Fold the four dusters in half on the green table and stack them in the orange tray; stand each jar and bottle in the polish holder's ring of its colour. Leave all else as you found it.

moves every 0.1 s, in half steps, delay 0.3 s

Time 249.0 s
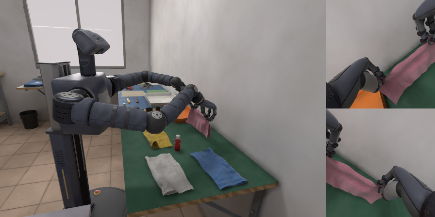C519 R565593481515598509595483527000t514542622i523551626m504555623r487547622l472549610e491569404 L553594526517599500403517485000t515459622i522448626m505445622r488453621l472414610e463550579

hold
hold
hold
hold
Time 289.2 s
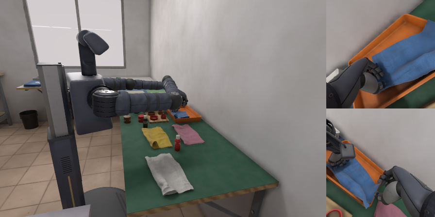C519 R530596550505600506592493538026t515527624i521567625m504568625r487567622l472570609e512562457 L523625598481598491404480480012t515466624i521439625m504440625r488439622l473437609e433566576

L498504515
L497504517
L497502517m499497502
L497502517
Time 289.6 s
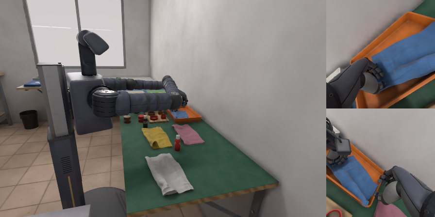C519 R530596550505600506592493538026t515527624i521567625m504568625r487567622l472570609e512562457 L523625601481598491404480480012t515466624i521440625m504440625r488439622l473437609e435566575

L499502518
L497502517
L498502511
hold
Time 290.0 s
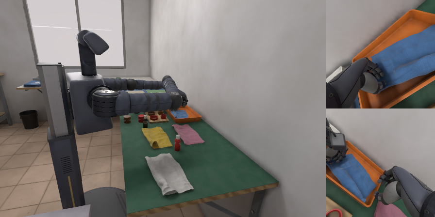C519 R530596550505600506592493538026t515527624i521567625m504568625r487567622l472570609e512562457 L523625604481598491404480480012t515466624i521440625m504440625r488439622l473437609e437566573

Lm500496501
hold
R501502503499500502500t500499500m500501500r500499500l500499500
R505514512498504508500t500505499i500497499m500499500 Lm501497501
R507526520495508516500t500502500i500498500m500498500r500498500l500498500 Lm501497502
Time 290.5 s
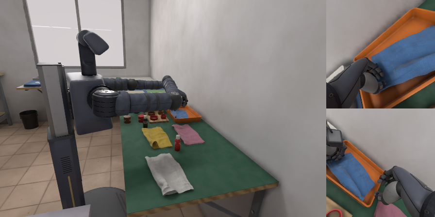C519 R530596550505600506592493538026t515527624i521567625m504568625r487567622l472570609e512562457 L522625606481598491404480480012t515466624i521440625m504440625r488439622l473437609e438565572

R508532526494508518500t501509498i500496499
R509532524494506515500t500500501i500499501m500498501 Lm500497502
R508534518495506513500t500504500i500498500m500499500e477502531
R504534516496506511500t500510497i500494499m500496499r500499500l501499500e479494527
